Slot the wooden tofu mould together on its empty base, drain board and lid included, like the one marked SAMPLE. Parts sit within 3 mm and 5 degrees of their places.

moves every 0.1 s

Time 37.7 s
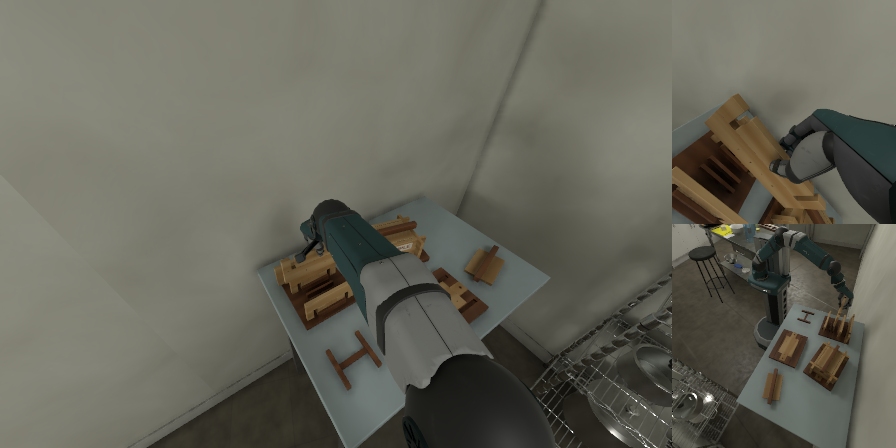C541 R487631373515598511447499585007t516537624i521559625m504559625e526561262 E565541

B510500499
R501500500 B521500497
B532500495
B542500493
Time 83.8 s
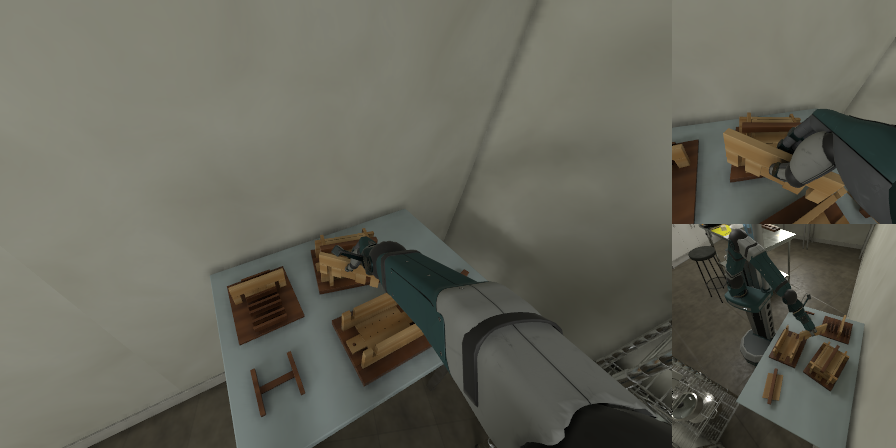C541 R509635363458590516535500594007t514533624i521554625m504556625e535548248 E565541

B433503449
B431503447
R501500500 B430504445
B430504445
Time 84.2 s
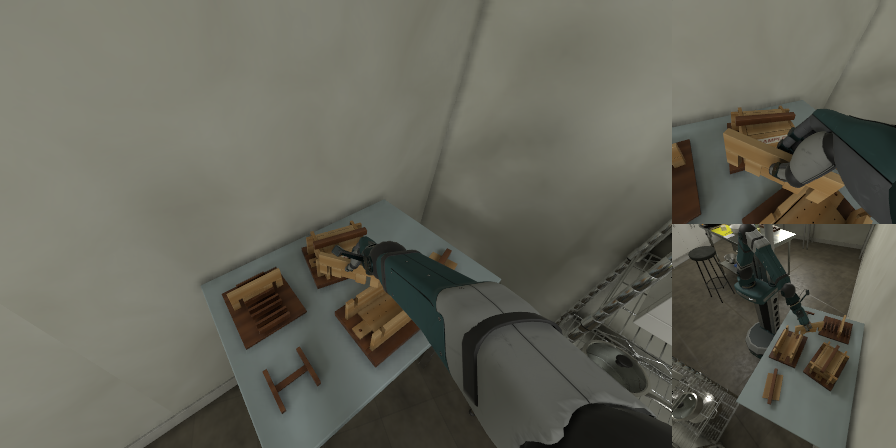C541 R509635364458590516535500594007t514533624i521554625m504556625e535548248 E565541

B430504447
B431504448
B435503450
B438503453
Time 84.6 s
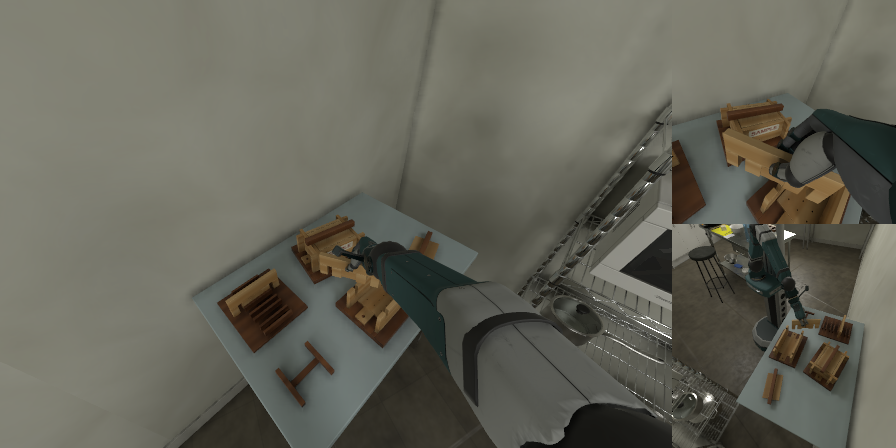C541 R510635364459590516535500594007t514533624i521554625m504556625e538548250 E565541

B442503455
B448503459
Rt502515495i499490496 B454502465
B461502472
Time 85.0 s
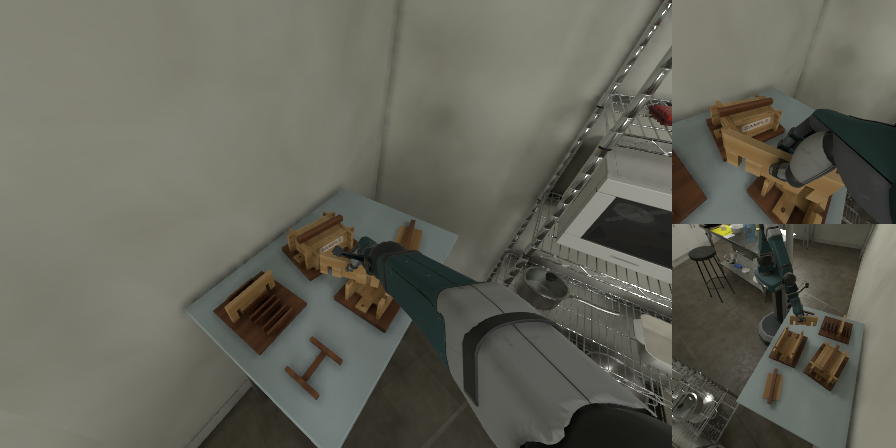C541 R510635364459590516535500594007t514533624i521554625m504556625e538548250 E565541

B467501477
R500499500 B475501484
R499499500 B484501490
B492501495
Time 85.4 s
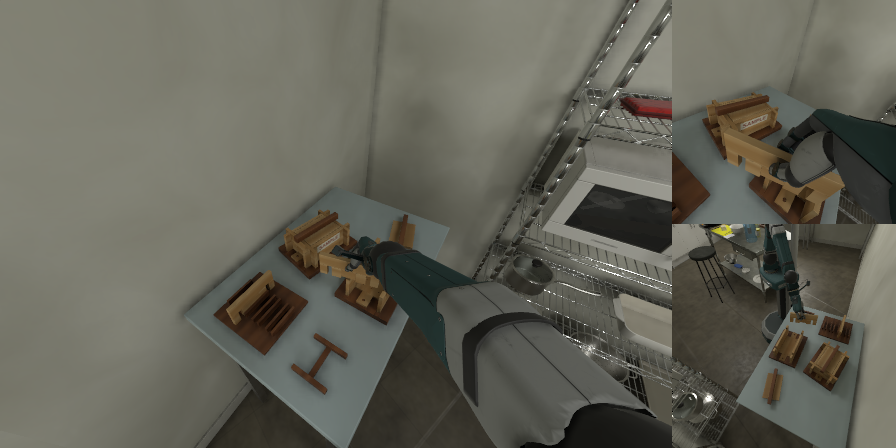C541 R509635364459590516535500594007t514533624i521554625m504555625e538548250 E565541

hold
hold
R500500500
hold
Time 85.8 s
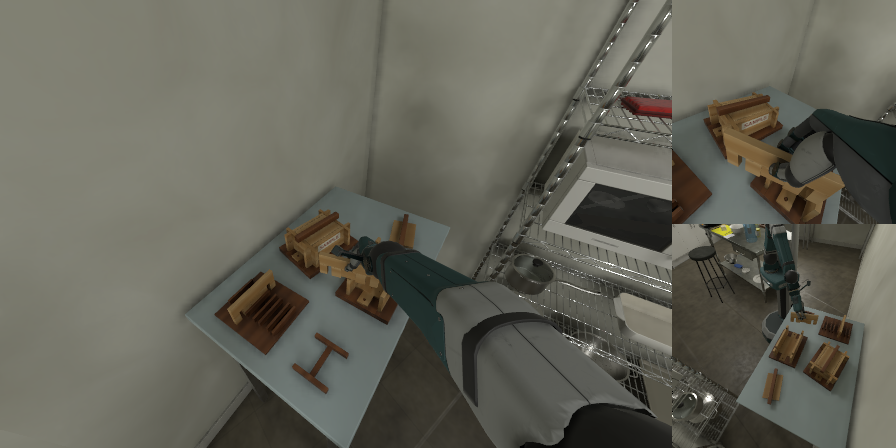C541 R509635364458590516535500594007t514533624i521554625m504555625e537548250 E565541

hold
hold
hold
hold
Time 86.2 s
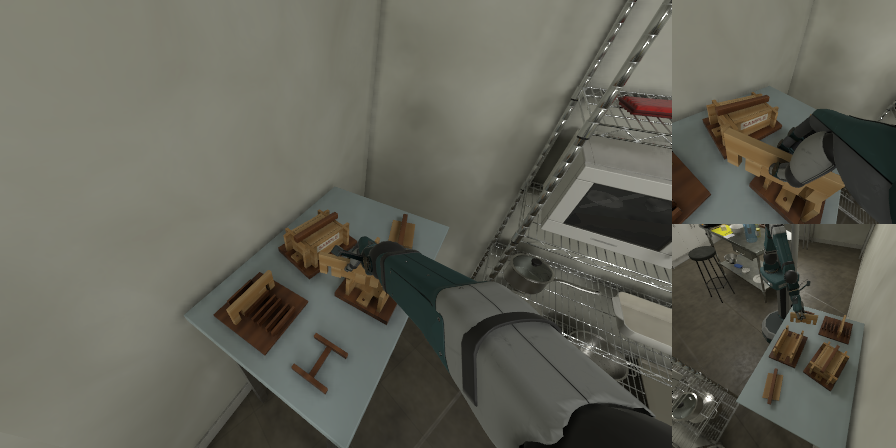C541 R509635364458590516535500594007t514533624i521554625m504555625e537548250 E565541

hold
R505499504500501500500 B500500500
R510499510500502500500
R516499517500503500500
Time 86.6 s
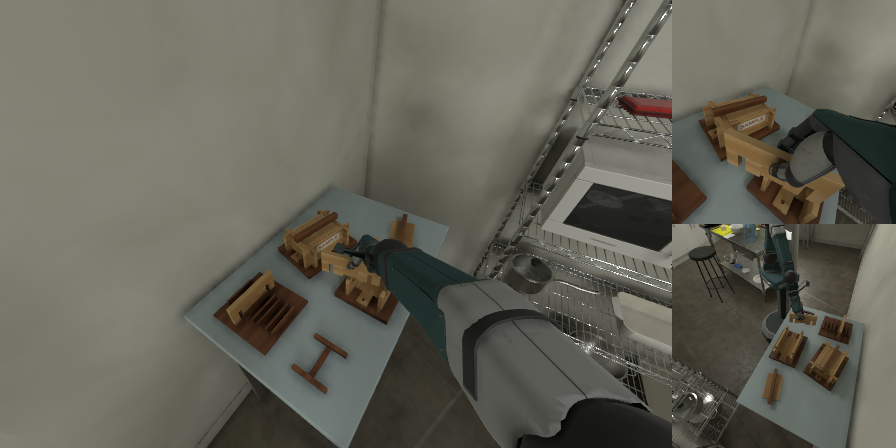C541 R511634366459590516536500593007t514533624i521554625m504555625e538549251 E565541

R522499523499505500500
R529499529500506500500
R534500534500506500500
R536501536500506500500
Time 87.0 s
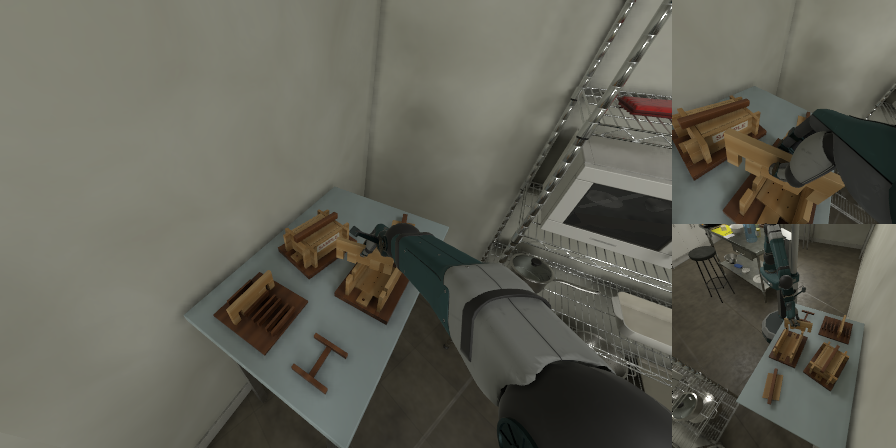C541 R523634378460590519544501590007t514533624i521554625m504555625e541555259 E565541

R536502536500507500500
R536503535500506500500
R535505534500506500500
R531507531501505500500
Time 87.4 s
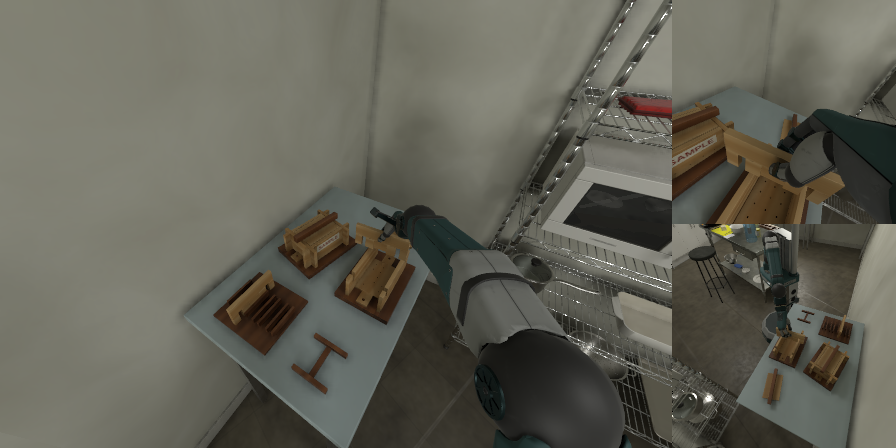C541 R537636394461590521551502586007t514533624i521554625m504555625e546567271 E565541

R526509526501504500500
R520511519501503500500
R515512513501502500500
R508511507
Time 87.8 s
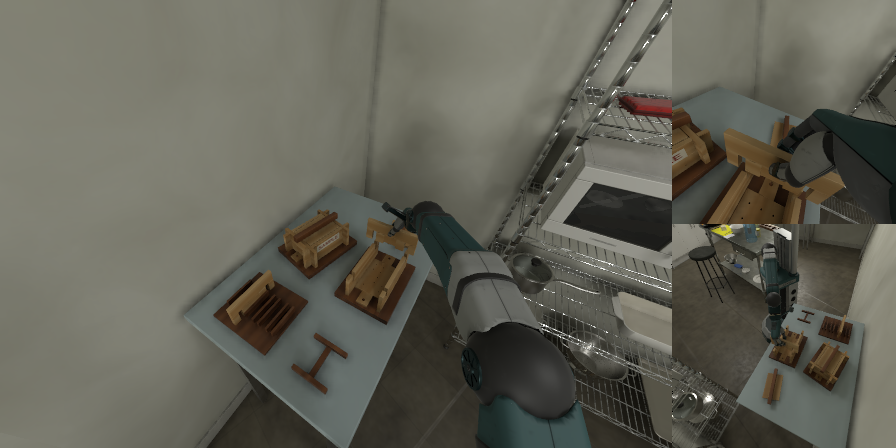C541 R546641403462590523555502583007t514533624i521554625m504555625e549577278 E565541

R504508502500501500500
R501504500
hold
hold
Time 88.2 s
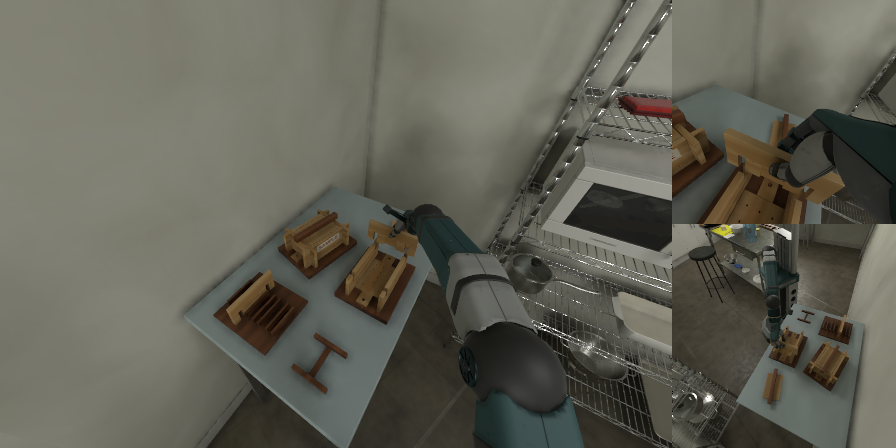C541 R547643404462590523556502583007t514533624i521554625m504555625e549579279 E565541

hold
hold
R500505499501500500500
R500511499
R500514500
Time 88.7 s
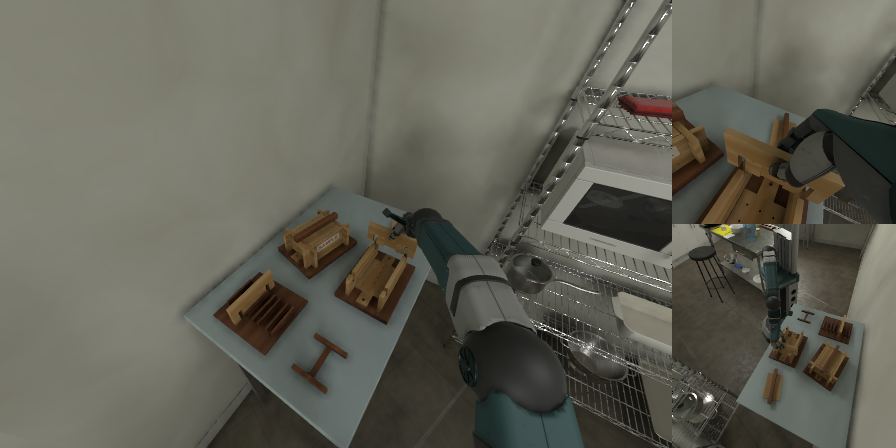C541 R547645403462589524556501583007t514533624i521554625m504555625e549579279 E565541

R500516500
R500517499
R501516499
R501512500
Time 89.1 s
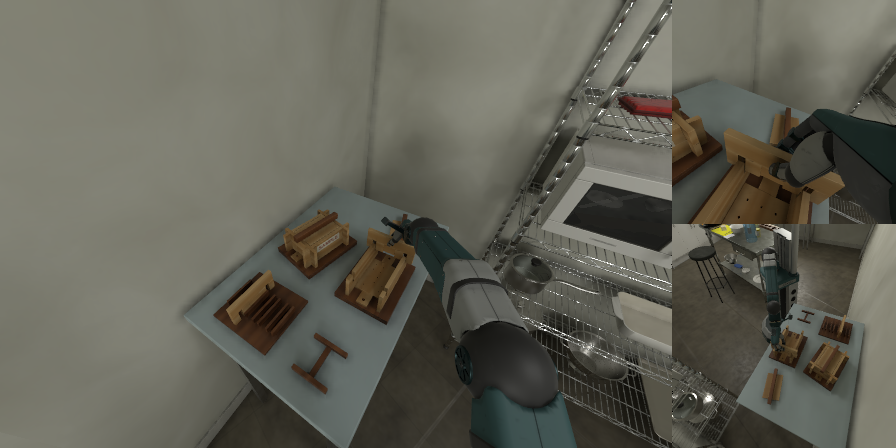C541 R547652403462589524556501583007t514533624i521554625m504555625e549582280 E565541

R500508500
hold
R500501499
hold
hold
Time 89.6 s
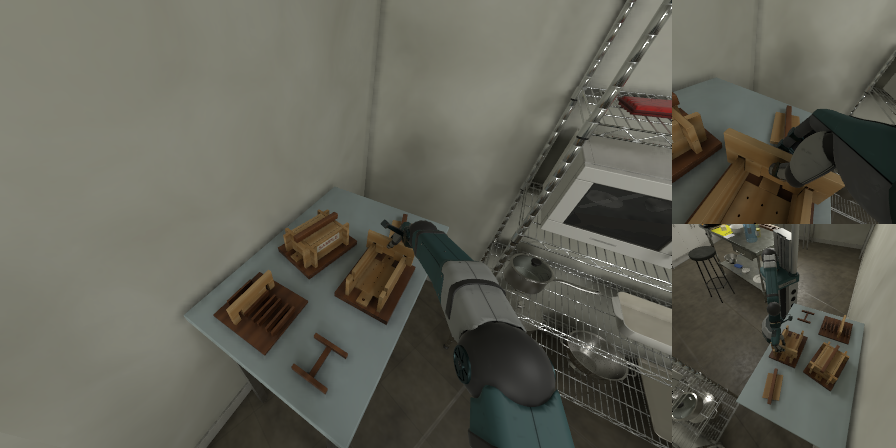C541 R547655403462589524556501583007t514533624i521554625m504555625e549583281 E565541

hold
R501501500
R501503501
R501503501
R501503500
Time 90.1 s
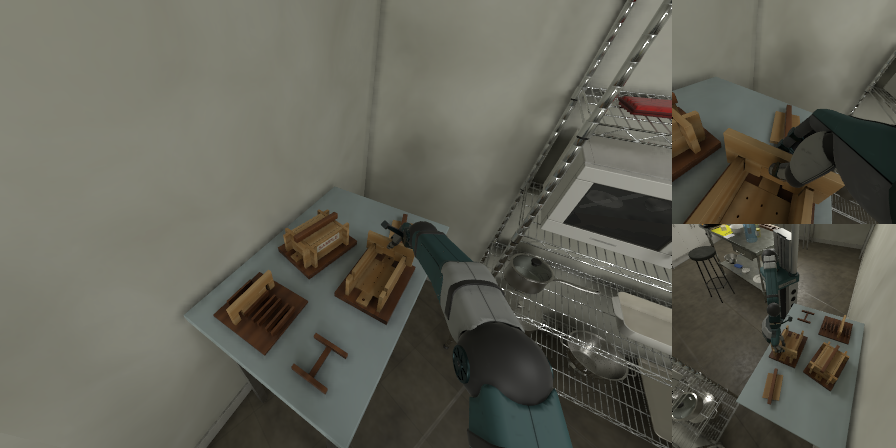C541 R547656404462589524556501583007t514533624i521554625m504555625e549583281 E565541

hold
R500501498
R499501498
hold
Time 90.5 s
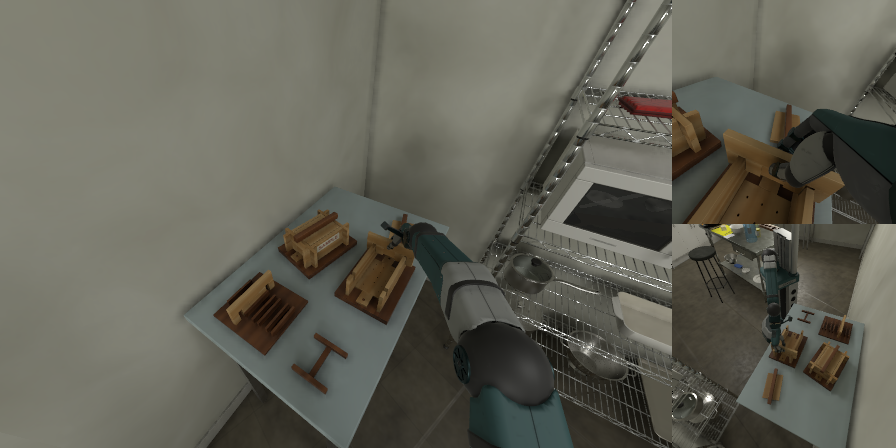C541 R547656403462589524556501583007t514533624i521554625m504556625e549583281 E565541

R499501498
hold
hold
R500499501
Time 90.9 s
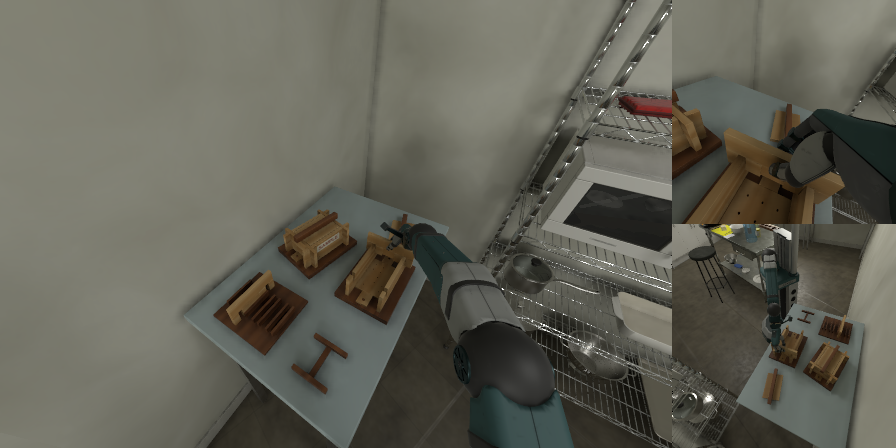C541 R547657403462589524556501583007t514533624i521554625m504556625e549583281 E565541

R501499501
R501500501
R501500501
R501500501
